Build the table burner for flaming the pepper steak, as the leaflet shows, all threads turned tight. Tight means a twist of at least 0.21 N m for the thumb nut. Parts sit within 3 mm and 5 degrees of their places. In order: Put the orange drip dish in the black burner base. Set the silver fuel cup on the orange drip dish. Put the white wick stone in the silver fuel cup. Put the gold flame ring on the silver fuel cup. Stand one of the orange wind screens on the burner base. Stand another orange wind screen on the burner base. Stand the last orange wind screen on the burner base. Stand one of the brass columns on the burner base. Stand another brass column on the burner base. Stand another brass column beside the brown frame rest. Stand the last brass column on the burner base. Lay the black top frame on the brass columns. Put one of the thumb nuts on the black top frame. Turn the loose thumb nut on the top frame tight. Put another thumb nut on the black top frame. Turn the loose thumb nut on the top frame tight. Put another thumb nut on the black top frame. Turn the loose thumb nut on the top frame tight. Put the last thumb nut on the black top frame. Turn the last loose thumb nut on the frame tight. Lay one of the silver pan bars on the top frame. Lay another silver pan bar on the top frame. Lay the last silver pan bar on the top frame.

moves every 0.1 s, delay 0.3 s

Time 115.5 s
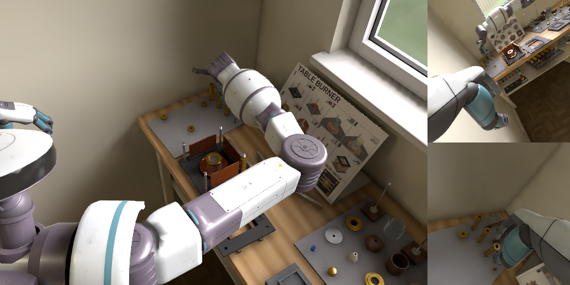C549 R513751529500600499538501592033t521531653i534585654m509585654e554691401 L364712439500600500412500452058t521481653i530403654m506403655e266734392

Rt500501500m500499500
R499500500t500505500i500496500m500495500
Rt500508500i500493500m500492500
Rt500511500i500490500m500489500
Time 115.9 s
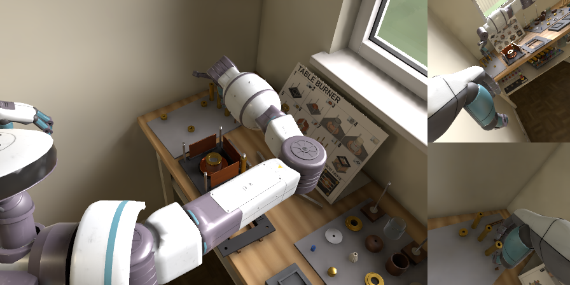C549 R514752529500600500538500592033t521531653i534585654m509585654e554692400 L364712438500600500412500452058t521481653i530403654m506403655e266734392

Ri500491500m500495500
Rt500503500i500496500m500495500
Rt500499500i500501500m500499500
Rt501509497i499497499m499494498
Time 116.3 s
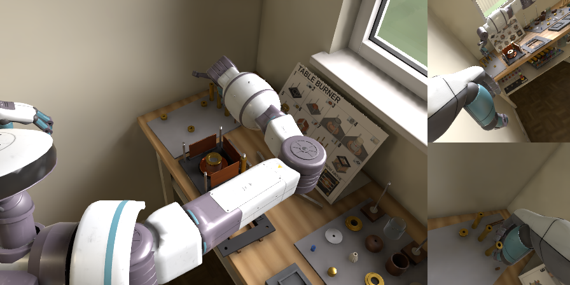C549 R513752529500600500538500592014t521541653i534575654m509575655e554692400 L364712439500600500412500452058t521481653i530403654m506403655e266734392

Rt502519493i498492497m499491496
Rt502515495i499493498m499493497
Ri499492497m500494497
hold
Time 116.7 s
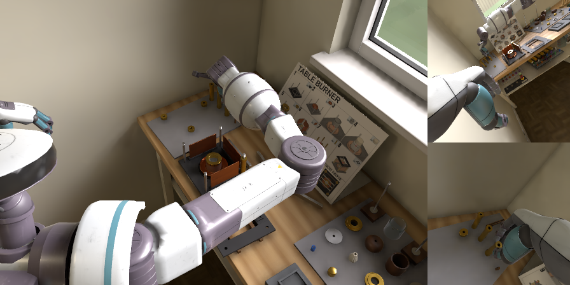C549 R513752529500600500538500592010t521544652i533575654m509572654e554692400 L364712439500600500412500452058t521481653i530403654m506403655e266734392

hold
Ri499493498
hold
hold
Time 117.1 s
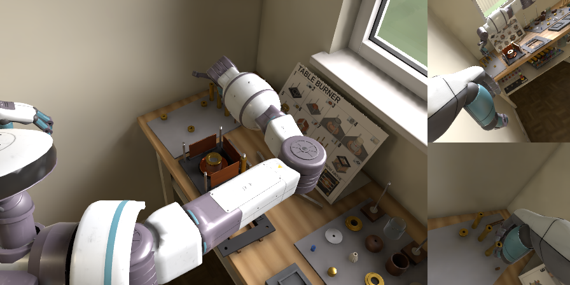C549 R513752529500600500538500592009t522544652i534574654m509572654e554692400 L364712439500600500412500452058t521481653i530403654m506403655e266734392

R500490500t501512497
R500478499
R500463496t501513496i498492498e504484497
R499456489500499500500t501511496i498493498m500495498e507482493
R496457476500497500500e513483484
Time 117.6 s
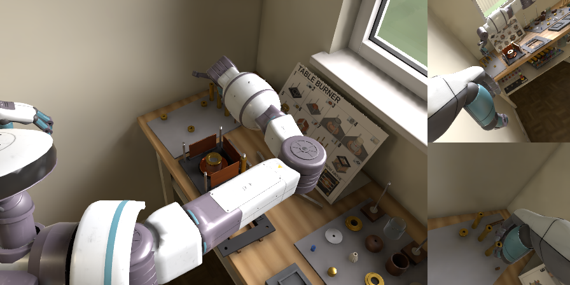C549 R513750529500600500538500592009t522544652i534574654m509572654e554691400 L364712439500600500412500452058t521481653i530403654m506403655e266734392

R494465463500496500500t501513496i498492497m500494498e517488476
R494470457500496500500t501514495i498491497e519489471
R494469455499496501500m499493497e519488469
R493471455499496501500e517489470
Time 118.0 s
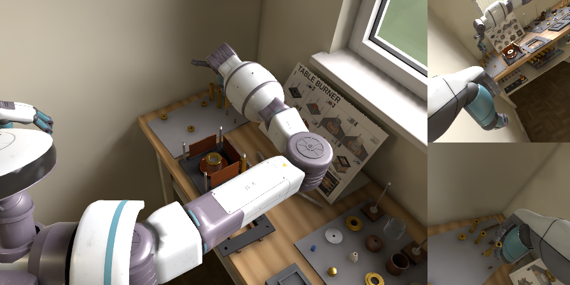C549 R512734522500600500536500593009t522544652i534575654m509572654e559684394 L364712439500600500412500452058t521481653i530403654m506403655e266735392

R493470456499496500500t501514496e516490470
R493469456499496500500e514490471
R494471456499496500500t501515495i499491497e512491473
R494479459499496500500e512493472
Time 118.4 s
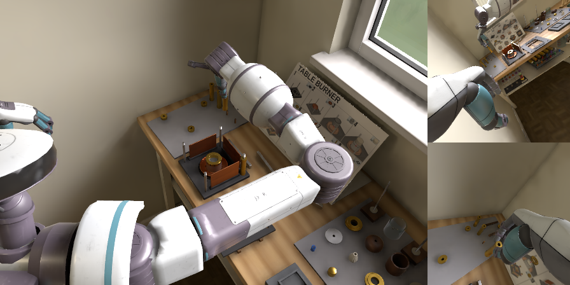C549 R510722505500600501531499595009t521544652i533574654m509572654e566680382 L364712439500600500412500452058t521481653i530403654m506403655e266734392

R494491464499496501500
R497504479
R499515492t501513496i498492497m500494497
R500514500498500500500
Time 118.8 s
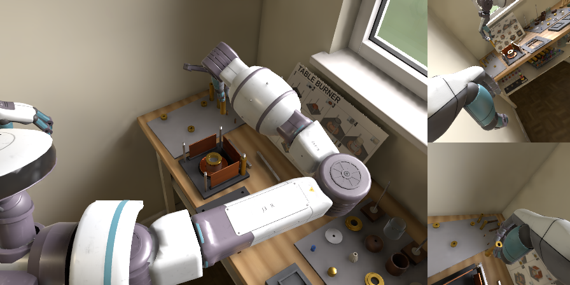C549 R507713488501600501526499597008t521544652i534574654m509572654e571677371 L364712438500600500412500452058t521481653i530403654m506403655e266734392

hold
hold
R499499499
hold
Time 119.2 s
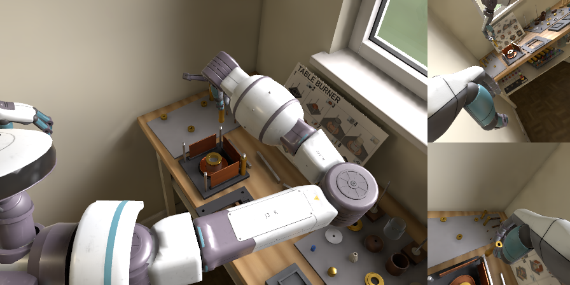C549 R507716484500600500524500597009t521544652i533574654m509572654e571678369 L364712439500600500412500452058t521481653i530403654m506403655e266734392

hold
hold
R501508502500500501500
R502515502501500501500
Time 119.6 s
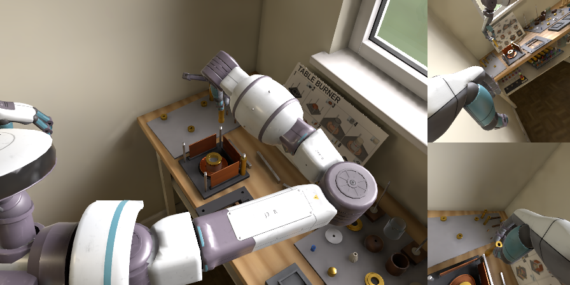C549 R507716484500600499524500597009t521544652i533574654m509572654e571678369 L364712438500600500412500452058t521481653i530403654m506403655e266734392

R502518502501500501500
R502515501501500501500
R501511501
R501508500
